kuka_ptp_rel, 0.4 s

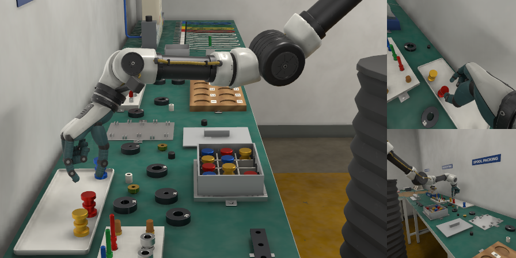R joints 40 12 56 28 -61 -13, 645 -281 95, 0 21 -98, 99 11 2, 19, tips 14 23 124, 15 71 125, 6 43 74, -10 40 66, -22 39 59. Torso joints 434. Base. Camera 828 706 551, -36 -87 -35, -92 39 0

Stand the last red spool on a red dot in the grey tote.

PTP_REL {A1 1.38, A2 -0.16, A3 -3.61, A4 0.73, A5 1.82, A6 -1.89}
GRIP(19.2)
